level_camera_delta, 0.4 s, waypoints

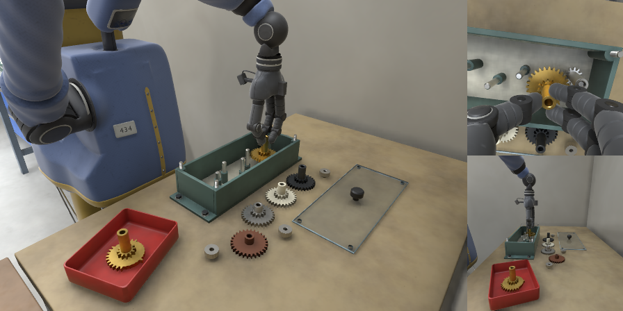R 84 364 769, 0 100 0, 62 0 79, 4, tips 0 -14 176, 15 14 178, -15 12 178. Base. Camera 1283, 0 48 88, 100 0 0

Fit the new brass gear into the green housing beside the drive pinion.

R500510499500500500496t500514494i500487495m500490496 B500500500
